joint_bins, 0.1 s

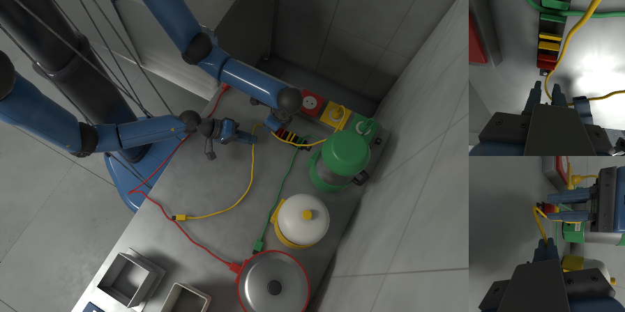R joints -48 -1 82 -46 -29 -36, 489 116 45, 81 36 -47, 43 19 88, 5. L joints -3 21 74 0 -108 1, 515 194 47, -22 1 -98, -4 -100 0, 24. Torso joints 756. Base. Camera 701 -285 1174, -20 27 -94, 86 51 -4

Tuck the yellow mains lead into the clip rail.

128 128 128 128 128 128 16 128 127 125 129 131 130 65 128 128 128 128
